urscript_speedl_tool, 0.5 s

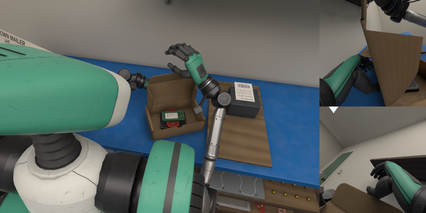R 36 427 601, -76 14 64, -11 -99 8, 35, tips 15 24 124, 21 74 125, 4 74 125, -12 75 122, -27 77 109. L 35 663 623, 44 86 -25, -88 36 -32, 50, tips 15 -14 124, 21 -80 125, 4 -79 125, -13 -80 122, -27 -82 109. Base. Camera 1513, 0 74 67, 100 0 0

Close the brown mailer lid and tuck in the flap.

speedl(in_tool([0.048, -0.071, -0.059, -0.01, -0.01, 0.00]), a=5) # right
rq_move(133) # right
set_thumb([0.001, -0.010, 0.001]) # right
set_index([0.000, 0.000, 0.000]) # right
set_middle([0.000, 0.000, 0.000]) # right
set_ring([0.000, 0.000, 0.000]) # right
set_little([0.000, 0.000, 0.000]) # right
speedl(in_tool([0.000, 0.000, 0.000, 0.00, 0.00, 0.00]), a=5) # left
rq_move(122) # left
set_thumb([0.000, 0.000, 0.000]) # left
set_index([0.000, 0.000, 0.000]) # left
set_middle([0.000, 0.000, 0.000]) # left
set_ring([0.000, 0.000, 0.000]) # left
set_little([0.000, 0.000, 0.000]) # left
set_base([0.000, 0.000, 0.000])
